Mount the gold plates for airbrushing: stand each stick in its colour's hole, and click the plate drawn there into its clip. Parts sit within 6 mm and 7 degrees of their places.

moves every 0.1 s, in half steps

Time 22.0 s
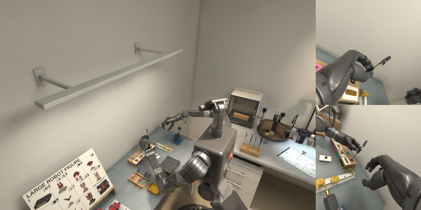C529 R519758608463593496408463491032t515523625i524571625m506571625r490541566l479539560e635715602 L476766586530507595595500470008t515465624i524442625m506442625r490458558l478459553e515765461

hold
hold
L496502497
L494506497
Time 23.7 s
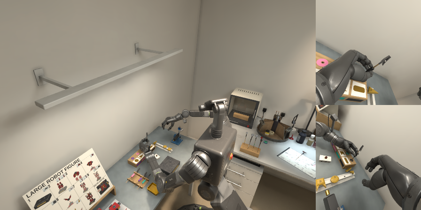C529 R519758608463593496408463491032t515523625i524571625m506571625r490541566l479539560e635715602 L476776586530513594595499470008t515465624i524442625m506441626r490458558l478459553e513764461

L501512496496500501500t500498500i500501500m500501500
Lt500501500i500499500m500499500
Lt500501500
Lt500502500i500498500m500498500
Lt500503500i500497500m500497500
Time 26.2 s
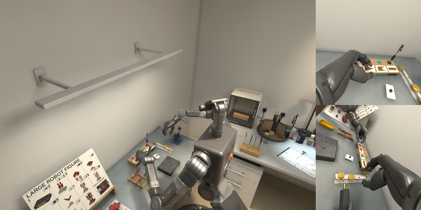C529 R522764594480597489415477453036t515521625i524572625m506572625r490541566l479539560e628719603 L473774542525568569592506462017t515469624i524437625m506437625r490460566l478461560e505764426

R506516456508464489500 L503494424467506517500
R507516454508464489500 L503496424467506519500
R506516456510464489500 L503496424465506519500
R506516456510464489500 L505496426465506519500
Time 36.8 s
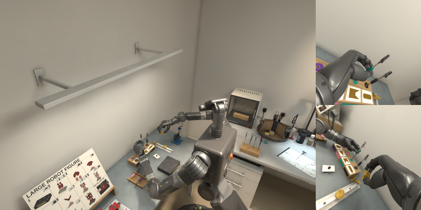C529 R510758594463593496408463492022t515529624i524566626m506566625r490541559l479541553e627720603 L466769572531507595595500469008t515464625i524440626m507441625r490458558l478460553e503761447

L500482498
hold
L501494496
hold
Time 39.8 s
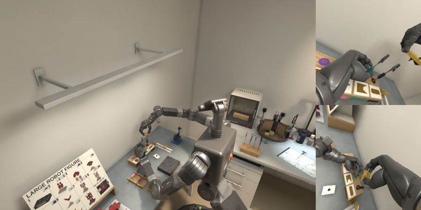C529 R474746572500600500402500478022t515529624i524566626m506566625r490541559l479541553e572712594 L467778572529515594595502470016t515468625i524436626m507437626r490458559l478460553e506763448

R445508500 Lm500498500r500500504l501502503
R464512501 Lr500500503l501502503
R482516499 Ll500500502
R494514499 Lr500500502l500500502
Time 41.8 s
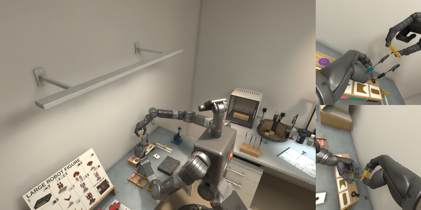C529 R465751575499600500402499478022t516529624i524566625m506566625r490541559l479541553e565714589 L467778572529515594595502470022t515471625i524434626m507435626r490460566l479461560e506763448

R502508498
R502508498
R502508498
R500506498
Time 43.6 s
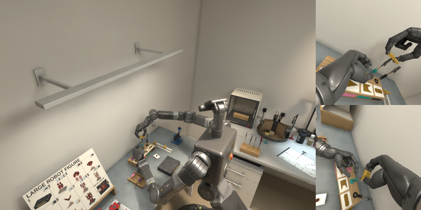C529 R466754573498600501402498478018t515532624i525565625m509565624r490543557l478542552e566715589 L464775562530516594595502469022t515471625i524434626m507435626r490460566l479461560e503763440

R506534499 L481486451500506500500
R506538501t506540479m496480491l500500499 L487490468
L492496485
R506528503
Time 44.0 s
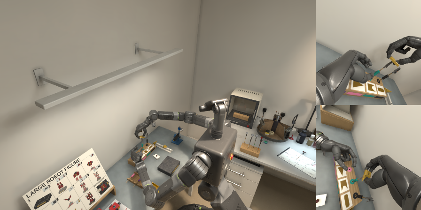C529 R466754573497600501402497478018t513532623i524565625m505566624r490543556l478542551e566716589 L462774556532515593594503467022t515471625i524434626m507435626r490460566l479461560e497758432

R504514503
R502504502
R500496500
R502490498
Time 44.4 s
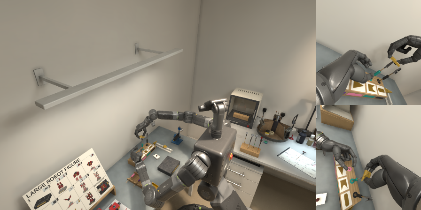C529 R465754573499600501402499478018t513532624i524565625m504566624r490543556l478542551e566715589 L461774557532516593594502467022t515471625i524434626m507435626r490460566l479461560e497758432

R502484498
R502482498
hold
hold
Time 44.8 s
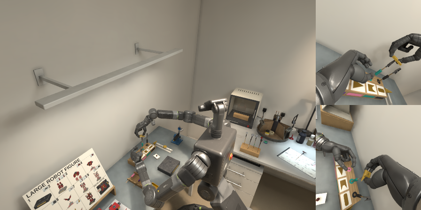C529 R465752573499600501402499478018t514532624i524565625m504566624r490543556l478542551e566714589 L461774557532516593594502467022t515471625i524434626m507435626r490460566l479461560e497758432

R502498498
hold
hold
hold
L504496501
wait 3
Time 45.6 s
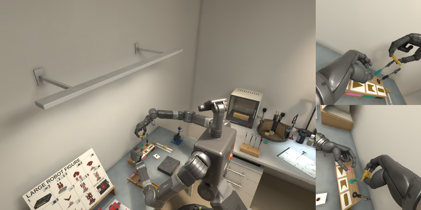C529 R466752573499600501402499478018t514532624i524565625m504566624r490543556l478542551e566714589 L462774557532516593594502467022t515471625i524434626m507435626r490460566l479461560e497758432

R496506497t505537481i497481493m501481492
R495514495t504530487i498485495m501485494r500501499
R503512496t503522492i498489497m501489496
R514504500t502514496i499493498m500493498
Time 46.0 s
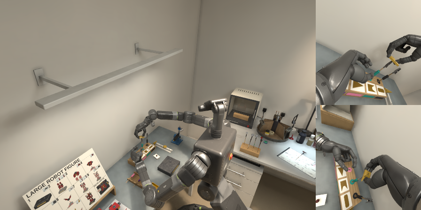C529 R465754573499600501402499478019t513531624i524566625m506566625r490544556l478542551e565715589 L461774557532516593594502467022t515471625i524434626m507435626r490460566l479461560e497758432

R516504502t500505498i500497499m500497499r500499500
R510510501t500500499i500501500m499500500
R506514501t500500499m499501500 L502498500
R504516501t500499500i500502500m500502500
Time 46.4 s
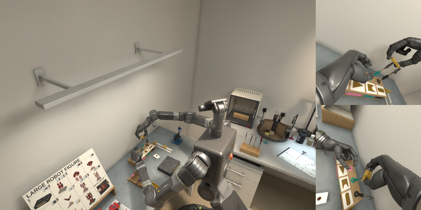C529 R467755573499600501402499478023t513529623i524567625m505567625r490543556l478542551e567716590 L462774557532516593594502467022t515471625i524434626m507435626r490460566l479461560e497758432

Rt500499500i500502500m500502500
Rt501493501i500506500m500506500r500500502l500499501
R504496499t501487501i500511500m500511500r500499504l501497503
R506496499t501489501i500508500m501508500l500499504
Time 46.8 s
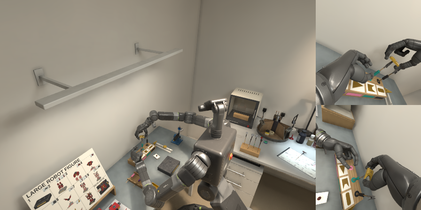C529 R467757573499600501402499478035t514524624i524573625m505573625r490542558l478541552e567717590 L462774557532516593594502467022t515471625i524434626m507435626r490460566l479461560e497758432

Rt501493500i500504500m501504500r500498506l501498504
Rr500500504l501499505
Rt501499500r500500504
Rr500500502l500501503
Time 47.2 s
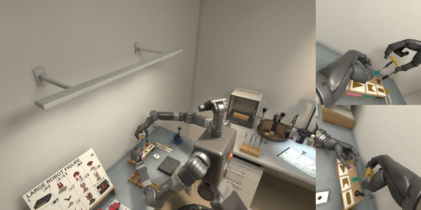C529 R467757573499600501402499478046t515516624i524577625m506578625r490541564l479539558e568717590 L462774557532516593594502467022t515471625i524434626m507435626r490460566l479461560e497758432

Rr500500502l500500502
R502488498r500499501 L501496494498500502500t500498500i500503500m500502500
R502468498r500499501 L500494488492502503500
R506448501499500504500 L499492478485502508500
R512438502499498506500r500500501 L497490467476502511500
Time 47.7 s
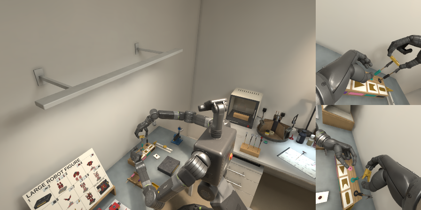C529 R468752573498600500402499478046t515516624i524577625m506578625r490540566l478539560e568715591 L461774555532521592594503466018t515470625i524437626m507436626r490460566l479461560e498759430

R527452506496496514500t500496500i500504500m500503500e540490528 L496490459470504514500
R547480509492494525500 L494488455467504515500
R564508515489490533500i500503500 L494488455465504517500
R570516516488488539500 L496490455465504519500
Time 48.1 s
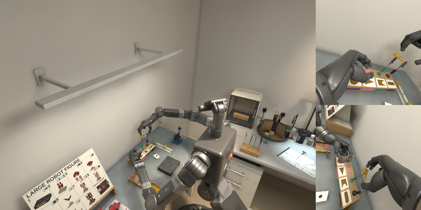C529 R475747575484599496405483474052t515513624i524581625m506580625r490540566l478539560e581717597 L460773546531544584593505463018t515469625i524437626m507436626r490460566l479461560e498758424

R575522523487486536500 L496490455465504519500e474470470
R580534534487484532500 L494492455465504517500
R581548552490480525500 L493492452465504517500
R573558567494478515500 L495494453465504519500
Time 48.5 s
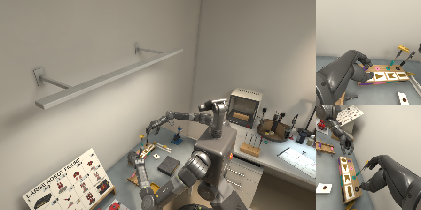C529 R489753581463592486414461466053t515513624i524581625m506581625r490540566l478539560e604727601 L458772537526566570591507460018t515469625i524437626m507437626r490460566l479461560e493752418

R556562575502478500500 L494496455465504519500
R536562574509478483500 L496498457465504519500
R517560567516482472500 L494498457467504519500
R506560559519484466500 L494500455467504519500
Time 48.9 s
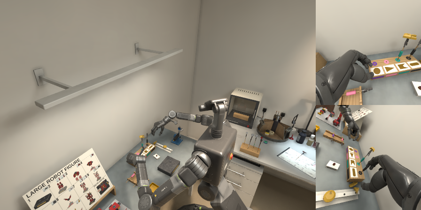C529 R498766596472595485417468453053t515513624i524581625m506581625r490540566l478539560e605729600 L457773527517584552589509456018t515469625i524437626m507437626r490460566l479461560e489747415

R502564545519488466500 L494500455467504519500
R500568528518494470500 L496500455467504519500
R500564514516498476500 L496502455467504521500
R499550504512498484500 L498504455467504521500
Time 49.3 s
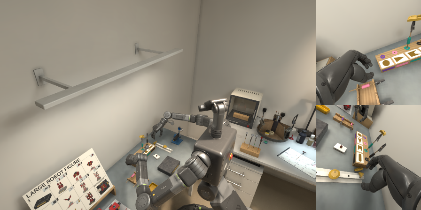C529 R499780603493600495416491446053t515513624i524581625m506581625r490540566l478539560e594729598 L455774518506595531587511451018t515469625i524437626m507437626r490460566l479461560e487743413

R498530500507498491500 L498506455467504521500
R500516498505500495500 L496506455469504522500
L498516459471502520500e493488495
Re499494504 L499530465473502518500
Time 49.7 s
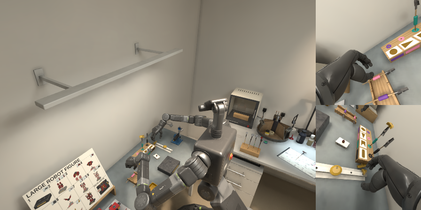C529 R499784603498600498416497446053t515513624i524581625m506581625r490540566l478539560e591729597 L454776508492599510584513447018t515469625i524437626m507437626r490460566l479461560e485740411

L499536476482502514500
L500536488491502507500
R500498498 L501528494
L502516498
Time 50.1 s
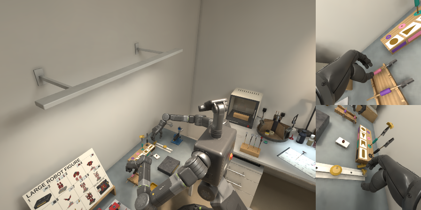C529 R499784603498600498416497446053t515513624i524581625m506581625r490540566l478539560e591728597 L453783505486599502582513445018t515469625i524437626m507437626r490460566l479461560e486741411

L502504498500500500500
hold
hold
R498506498 L500498500
R499516496500502500500
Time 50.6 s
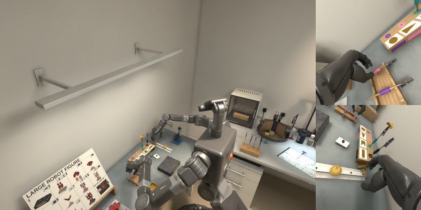C529 R498785603498600498416497446053t515513624i524581625m506581625r490540566l478539560e591729597 L453784505486599502582513445018t515469625i524437626m507437626r490460566l479461560e486742411

R500520498
R506518501
R511510506
R513502506
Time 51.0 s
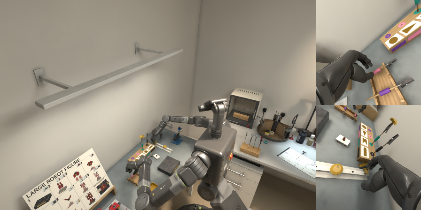C529 R499789603498600498416497447053t515513624i524581625m506581625r490540566l478539560e591730597 L453784505486599502582513445018t515469625i524437626m507437626r490460566l479461560e486742411

R513498508
R513498506
R513498506
R513498506
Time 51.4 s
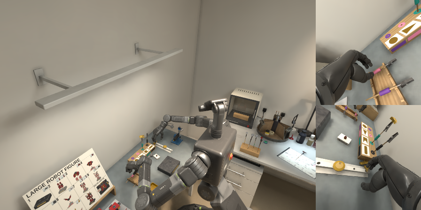C529 R501789605498600498415497447053t515513624i524581625m506581625r490540566l478539560e593730597 L453784505486599502582513445018t515469625i524437626m507437626r490460566l479461560e486742411

R512500504
R512502504
R508502503
R508504503
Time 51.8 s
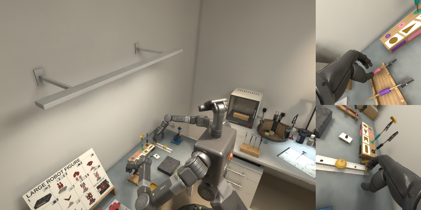C529 R503789606497600498415497447053t515513624i524582625m506581625r490540566l478539560e595730598 L453784505486599502582513445018t515469625i524437626m507437626r490460566l479461560e486742411

R508504501
R508504501
R506502501
R506498501
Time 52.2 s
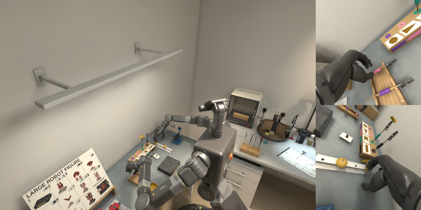C529 R504789607497600498415497447054t515513624i523582625m506581625r490540566l478539560e596730598 L453784505486599502582513445018t515469625i524437626m507437626r490460566l479461560e486742411

R504494501i501498500
R500488498
R487482492i500499500
R478478485
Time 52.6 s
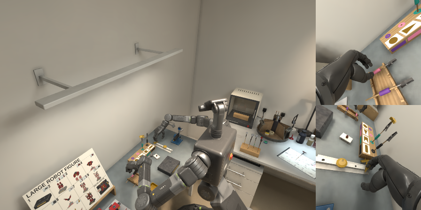C529 R504787607498600498415497447053t515512624i524580625m506581625r490540566l478539560e595730598 L453784505486599502582513445018t515469625i524437626m507437626r490460566l479461560e486742411

R473480480i499500500
R476482482
R485486490
R495492495
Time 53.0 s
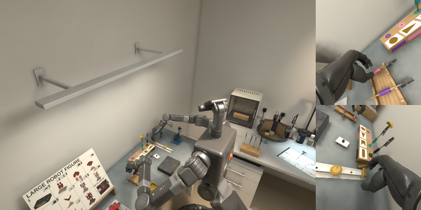C529 R499784604498600498416497447053t515512624i523580625m506581625r490540566l478539560e592729597 L453784505486599502582513445018t515469625i524437626m507437626r490460566l479461560e486742411

hold
R500498498
hold
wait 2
R495508493502506500500 L505512505
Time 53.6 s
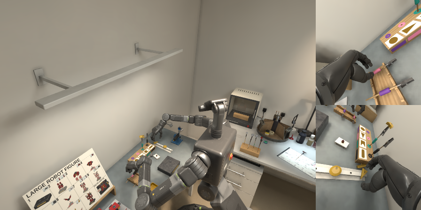C529 R498784603498600498415497447053t515512624i523580625m506581625r490540566l478539560e591729597 L453784505486599502582513445018t515469625i524437626m507437626r490460566l479461560e486742411

R490520488502512500500 L509526509498500500500
R490526486502510500500 L509534509498502500500
R495526493500506500500 L503530505
R499524496500504500500 L502526500
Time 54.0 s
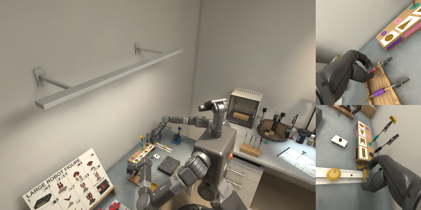C529 R496790602498600499412498452053t515512624i523580625m506581625r490540566l478539560e591731596 L454791507486599501582512444018t515469625i524437626m507437626r490460566l479461560e488744413

R500522498 L502522498
R500512498 L502512498
hold
hold
Rt500503500i500497500m500498500 Lt500496500i500504500m500504500
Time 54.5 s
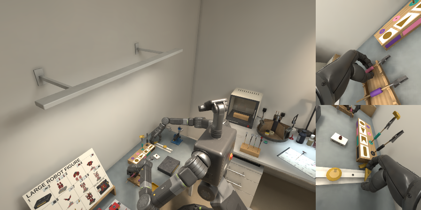C529 R496792601498600499412498453053t515512624i523580625m506581625r490540566l478539560e590732595 L454793507486599501582512444018t515469625i524437626m507437626r490460566l479461560e489745413

Rt500505500i500495500m500495500 Lt500493500i500506500m500506500
Rt500505500 Li500507500m500506500
R502498500t500505500i500495500m500495500 Lt500493499i499503499m500506499
Rt500499500i500496500m500496500 Lt500495498i499504498m499502498
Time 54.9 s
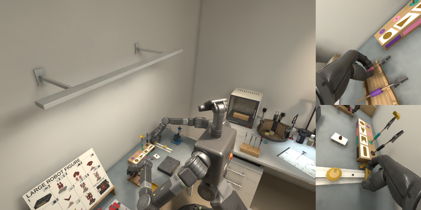C529 R496792602498600499412498453044t515517624i523576625m506576625r490540566l478539560e590732595 L454793507486599501582512444009t515465625i524442626m507442626r490460566l479461560e488745413

Rt500502500i500499500m500499500 Lt500492497i499505498m499503498r500500497l500499498
Rt501506500i500499500m500499500r500500497l501501498 Ll501500497
Rt501508499 Li499504499r500500497l501500497
Ri500497500m500498500r500500497l501500497 Lr500500497l501500497
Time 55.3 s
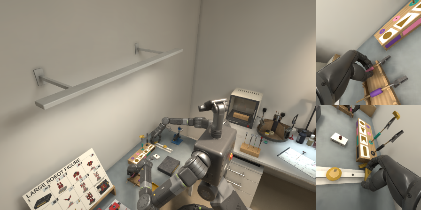C529 R496792602498600499412498453043t515517625i523575625m506575625r490540564l479539558e590732595 L454793507486599501582512444008t515465625i524442626m506442625r491460563l479461557e489745413

Rt500507499m500496499r500500497l500500498
Rt500506499i500496499r500500497l500500498
Rr500500497l500500498 Lt501493498r499499498l500499498
hold
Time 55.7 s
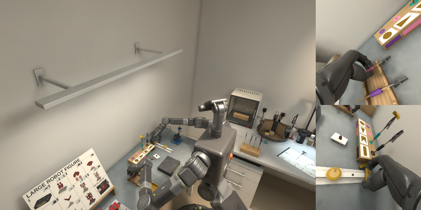C529 R496792602498600499412498453042t515518624i524575625m506575625r490540561l479539555e590732595 L454793507486599501582512444008t515464625i524442626m506441625r490460561l479460555e489745413

Rr500501498l500501498
R502492498 L500488498r500499499
R502484498e503488507 L500470500
R500474498 L499450504504500499500
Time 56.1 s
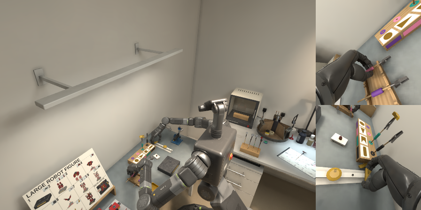C529 R497791602498600499412498453042t515517624i524574625m506575625r490541559l479540553e591732596 L454791507486599501582512444008t515465625i524442626m506441625r490459559l479460553e488745413

R500466498 L501436508509498493500
R505460495500500502500 L502438516518498488500e486480498
R512450490497502506500 L501446524525498483500
R524448475494508511500 L500456530529496480500
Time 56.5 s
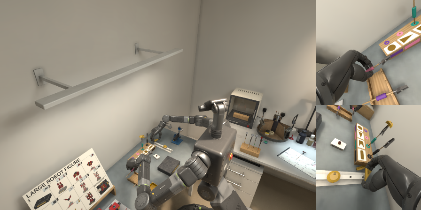C529 R497784601496600499412496453042t515517624i524574625m506575625r490541559l479540553e594729598 L454780510493599512583512446008t515465625i524442626m506441625r490459559l479460553e486741412

R539448457491514519500 L499460532533496479500
R549450444488518525500 L501462535533496479500
R549448438488520527500 L501464533533496479500
R537446441488524527500 L501468535535496479500
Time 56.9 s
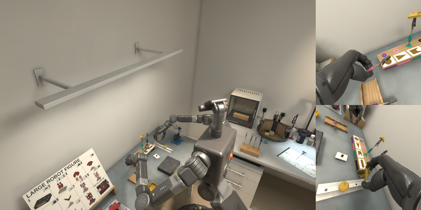C529 R505774591481598494409480464042t515517624i524574625m506575625r490541559l479540553e612728601 L455772518507594533587511451008t515465625i524442626m506441625r490459559l479460553e486742412

R521442442490526525500 L499472532535496481500
R501442452493528521500 L499474532535496481500
R483444461496528516500 L499476532535496481500
R473454476497524510500 L501478535535496481500
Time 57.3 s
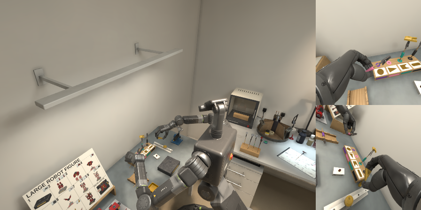C529 R505763582466594495408465483042t515517624i524574625m506575625r490541559l479540553e621727601 L455767526518582555589510456008t515465625i524442626m506441625r490459559l479460553e488745413

R474466486497518506500 L499480534535496481500
R481478493498512502500 L501482536535496481500e513518510
R490490497 L501482535537496483500
R496494499 L503484535537496483500
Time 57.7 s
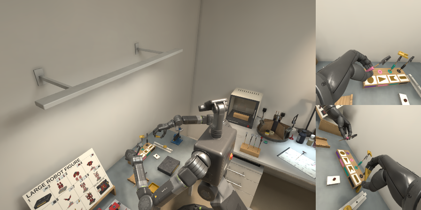C529 R501758580463593497407463492042t515517624i524574625m506575625r490541559l479540553e617729600 L455763534526563573591508460008t515465625i524442626m506441625r490459559l479460553e490748415

L503486535537496483500
R502496498502500502500 L503488535537496485500
L503492535537496485500
L503494537537496485500
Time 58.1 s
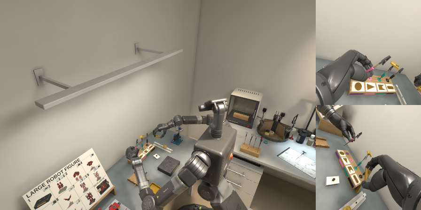C529 R501758580463593497408462491042t515517624i524574625m506575625r490541559l479540553e617729600 L456760541530540587593507465008t515465625i524442626m506441625r490459559l479460553e495754419

Rt502507499r499501500 L503496537537496485500
L503498537535496485500
L504502541534496487500
L507510548526498490500
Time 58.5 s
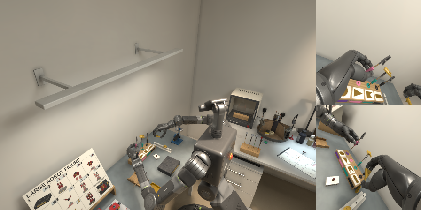C529 R501758580462593497408462491042t516518624i524575625m506575625r490542559l478540553e617729600 L456759550530515594595505468008t515465625i524442626m506441625r490459559l479460553e497757426

L509520552515498494500
Rt500506499 L508526544
L507530523
R500498498 L501524506
